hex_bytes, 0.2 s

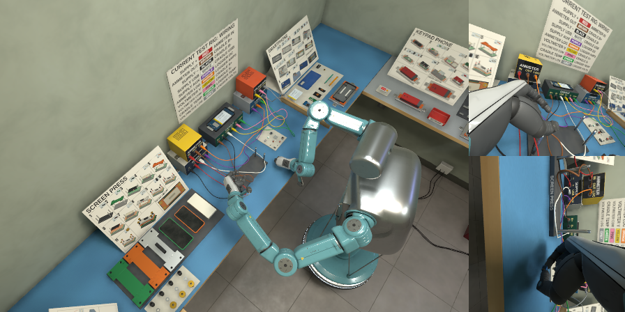R 253 1463 889, 17 74 65, -96 -2 28, 0, tips 17 35 106, 19 55 108, 7 44 67. L 19 1304 715, 50 47 73, 82 0 -57, 11, tips 15 -28 125, 15 -66 125, 6 -43 74. Base. Camera 1474, -1 85 53, 100 1 0

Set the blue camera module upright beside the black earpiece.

80180D80280982D80CFFF8008008008008008008007FF80F800800800800800800E23800800800800800800800800800800800800
